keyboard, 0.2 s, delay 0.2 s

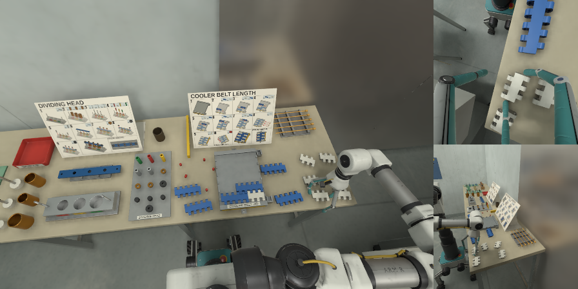R 478 971 260, -4 97 -23, 16 23 96, 96, tips 0 -54 199, 47 27 199, -47 27 199. Base. Head -6 60. Camera 995, -1 87 50, 100 1 0

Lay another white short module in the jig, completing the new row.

> x6 thumb 0 4 0 index -4 -2 0 middle 4 -1 0
